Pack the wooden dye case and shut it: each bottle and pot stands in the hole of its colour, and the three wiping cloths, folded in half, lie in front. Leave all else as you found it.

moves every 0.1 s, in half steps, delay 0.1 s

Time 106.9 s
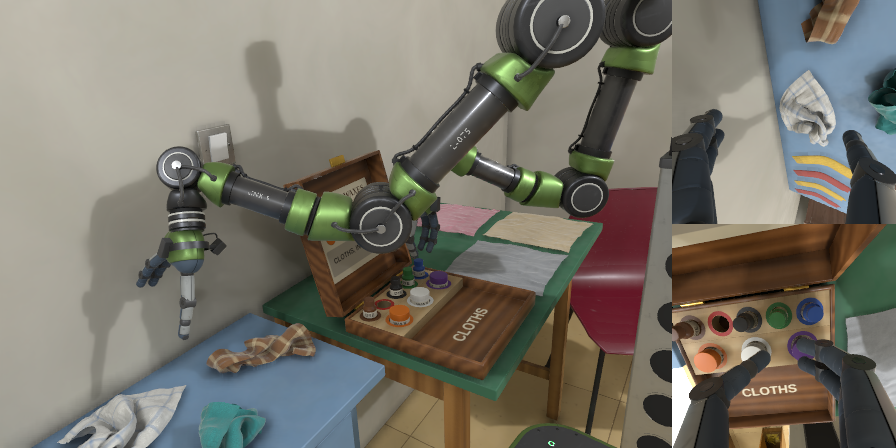C520 R544611502494600501565503576028t500476645i512522646m488522646e640589509 L417595429452588500561533428126t500575645i512426647m488426647e515566435

R545500590515490504500
R527502597521488505500
R510506602527486505500
R498508605532484505500
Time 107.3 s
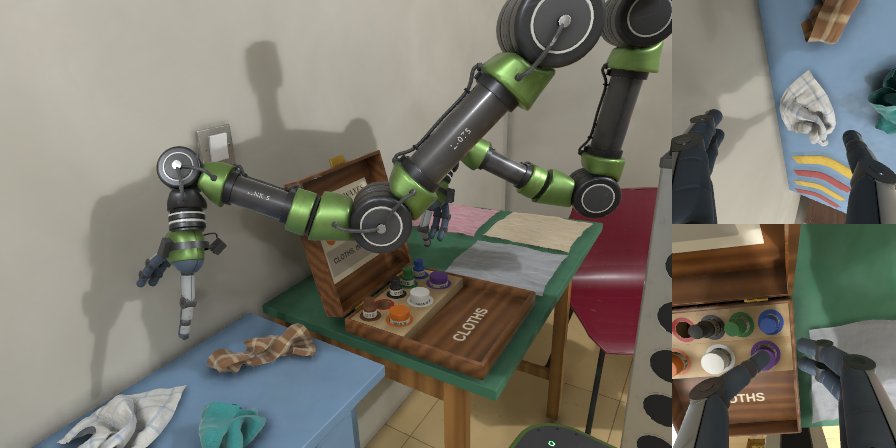C520 R551611518491599510560498580028t500476645i512522646m488522646e644590510 L417595429452588500561533428126t500575645i512426647m488426647e515566435

R496508607535482505500
R496506607535480505500
R498504610535480502500
R500504609535478499500
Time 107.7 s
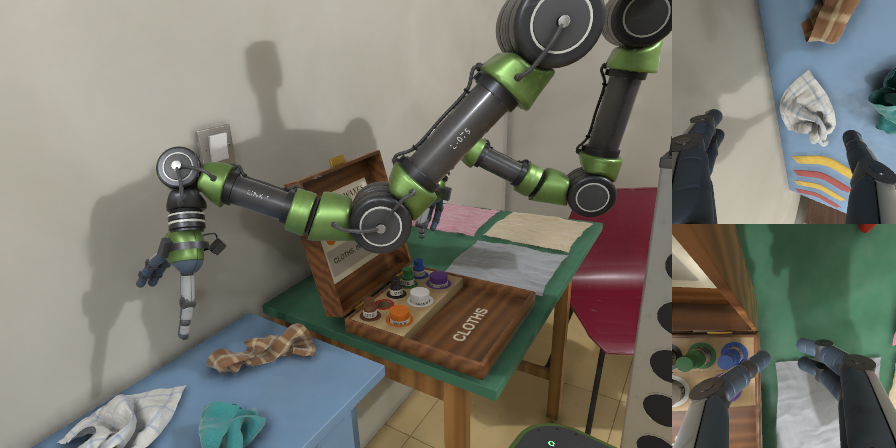C520 R550613537487595527551483584028t500476645i512522646m488522646e643590512 L417595429452588500561533428126t500575645i512426647m488426647e515566435

R503502609535476499500
R505500606534474498500
R507498605534474495500
R510498602533472493500
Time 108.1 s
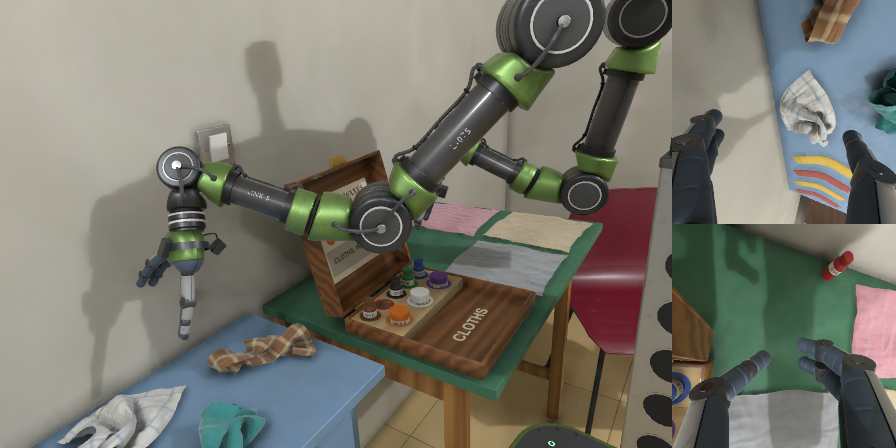C520 R550613556482588544539466585028t500476645i512522646m488522646e641589515 L417595429452588500561533428126t500575645i512426647m488426647e515566435

R511498598533470493500
R510496593531470492500
R510496588531468489500
R510494582530468488500
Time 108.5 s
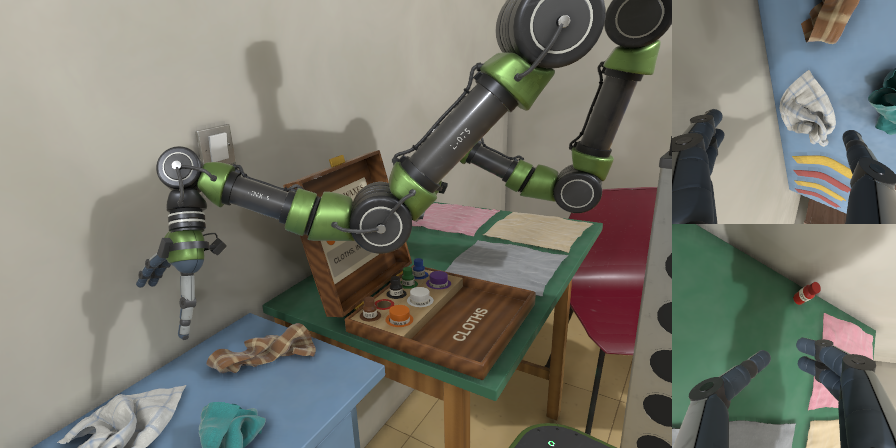C520 R551613575476579557520446582028t500476645i512522646m488522646e639589517 L417595429452588500561533428126t500575645i512426647m488426647e515566435

R510496577527466488500
R510494574526466486500
R509496567523466486500
R508496560521464485500
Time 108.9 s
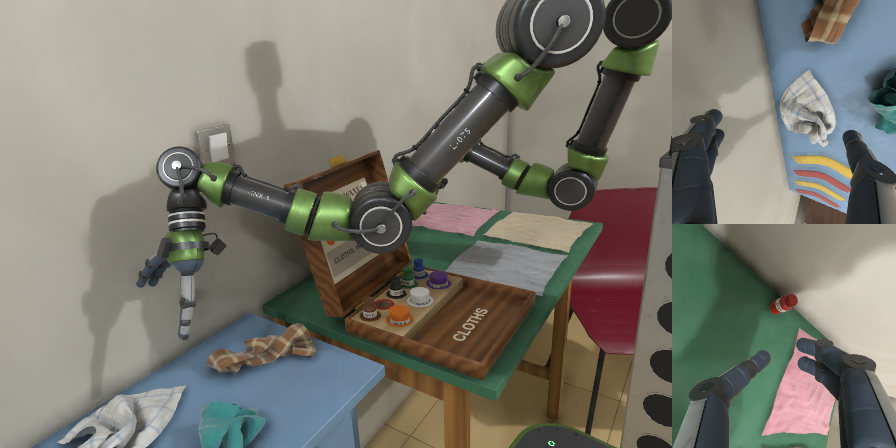C520 R552612587471572563502435576028t500476645i512522646m488522646e637588520 L417595429452588500561533428126t500575645i512426647m488426647e515566435

R506496552521464485500
R503496550520464483500
R502496545520464483500
R501498541517462483500
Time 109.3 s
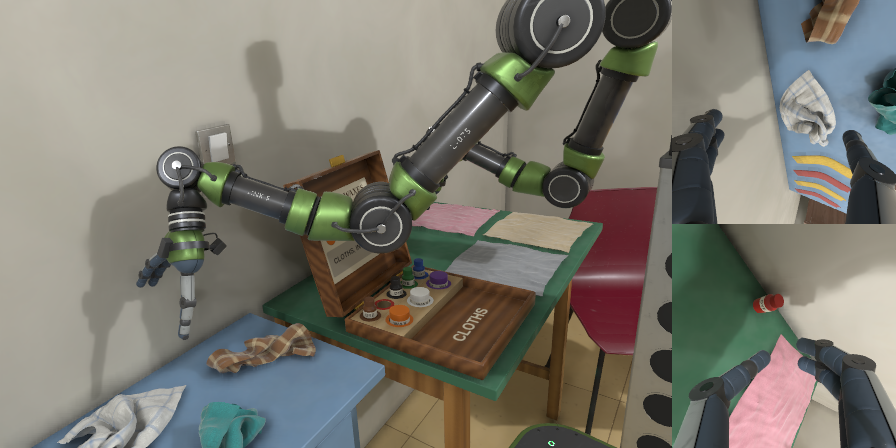C520 R553611596464567564480427565028t500476645i512522646m488522646e636587523 L417595429452588500561533428126t500575645i512426647m488426647e515566435

R499498534517462483500
R498498530517462483500
R497498525516462482500
R495500521513462482500
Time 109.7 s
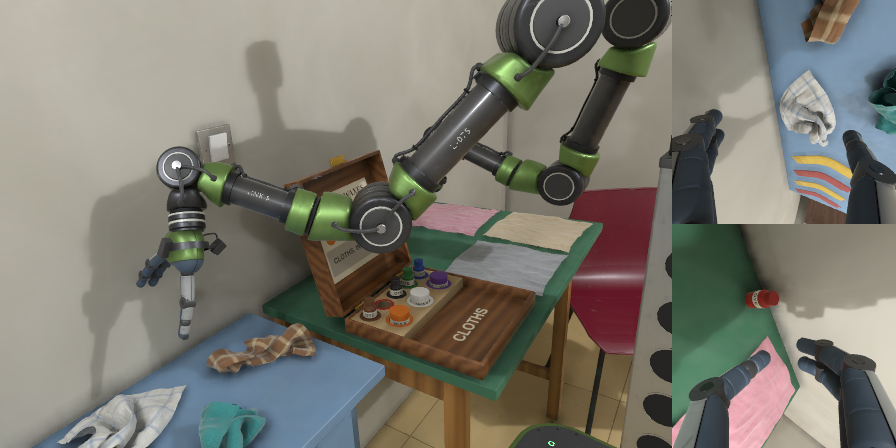C520 R552611602456565562459424551028t500476645i512522646m488522646e634586525 L417595429452588500561533428126t500575645i512426647m488426647e515566435

R493500518513462482500
R493500515513462482500
R493500513513462482500
R491500508512462480500
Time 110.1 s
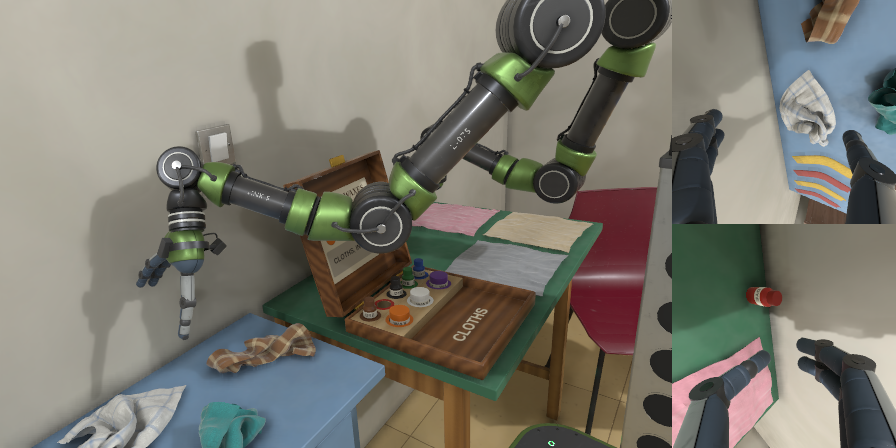C520 R550611605449566556441426533028t500476645i512522646m488522646e633585527 L417595429452588500561533428126t500575645i512426647m488426647e515566435

R491502506512462480500
R490500504512460480500
R489502503509460480500
R489502500509462480500
